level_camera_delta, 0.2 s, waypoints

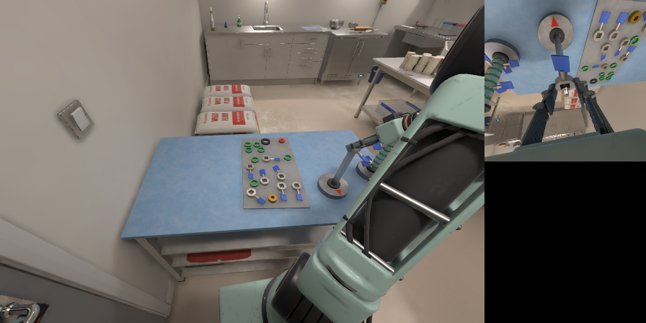R 420 420 505, -17 82 55, -95 1 -31, 41. Base. Camera 681, 0 71 71, 100 0 0

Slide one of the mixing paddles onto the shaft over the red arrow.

R500531500500500500490 B500500500
